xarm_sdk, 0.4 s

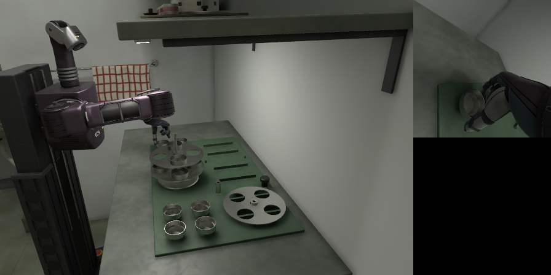R 329 189 907, 11 -8 -99, 62 78 0, 51, tips 12 -4 105, 12 83 106, 6 36 63, -8 33 56, -18 33 50. Base. Camera 499 -1017 1424, 3 92 -39, 100 -4 -3
arm.set_servo_cartesian([329.2, 189.3, 907.5, 179.8, 7.8, 141.5])
arm.set_gripper_position(535)
arm.move_thumb(12.5, -3.9, 104.7)
arm.move_index(12.3, 82.6, 105.5)
arm.move_middle(5.6, 36.2, 62.7)
arm.move_ring(-8.4, 33.4, 55.6)
arm.move_little(-18.0, 32.7, 50.0)
base.move(0.0, 0.0, 0.0)

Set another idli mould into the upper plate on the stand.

arm.set_servo_cartesian([328.9, 190.3, 889.8, 179.9, 7.8, 141.5])
arm.set_gripper_position(358)
arm.move_thumb(12.5, 7.1, 104.7)
arm.move_index(12.4, 72.5, 105.9)
arm.move_middle(5.6, 36.7, 62.2)
arm.move_ring(-8.4, 33.3, 55.6)
arm.move_little(-17.8, 32.7, 49.6)
base.move(-0.1, -0.1, 0.0)
